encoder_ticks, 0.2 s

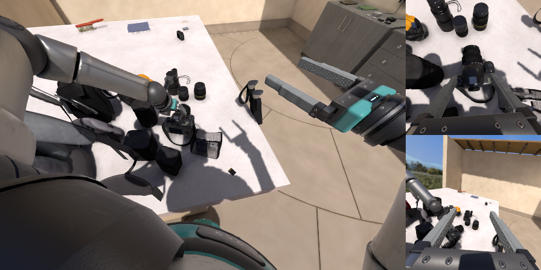R joints 9 23 1 143 -115 61 -17, 381 -38 488, 61 79 -7, 79 -61 9, 80. L joints 90 57 -132 99 41 -38 -94, 471 312 160, 49 9 -87, 18 -98 0, 80. Torso joints 533. Camera 77 26 652, 53 20 -82, 36 -93 0
2147,2312,2055,3679,738,2746,1852,80,3076,2697,546,3171,2515,1617,977,80,533

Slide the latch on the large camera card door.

2147,2312,2054,3678,737,2746,1852,80,2987,2672,619,3087,2524,1641,937,80,533
